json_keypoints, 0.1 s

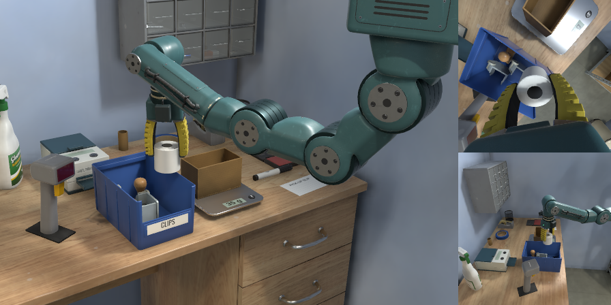R 521 -135 179, -1 -3 -100, -91 -41 2, 55. Base. Camera -156 915 714, 41 -82 -39, -89 -45 3
{"arm": {"points": [522.2, -130.7, 298.7, 555.8, -119.6, 178.1, 487.2, -150.2, 179.5]}, "base": [0.0, 0.0, 0.000]}

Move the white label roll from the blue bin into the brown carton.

{"arm": {"points": [517.9, -166.5, 299.1, 545.5, -152.8, 178.6, 490.2, -188.5, 179.8]}, "base": [0.1, 0.1, 0.000]}
